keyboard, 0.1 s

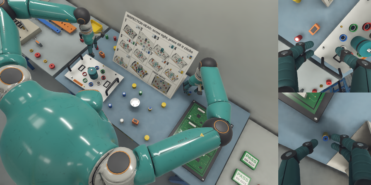R 305 849 420, 1 100 0, -100 1 3, 29, tips 0 -24 145, 12 22 146, -12 22 147. L -239 797 639, 0 100 0, 5 0 -100, 49, tips 0 33 145, 12 -32 147, -12 -32 147. Base. Camera 897, 2 90 43, 100 -2 0

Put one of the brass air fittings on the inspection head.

R> f5 s1
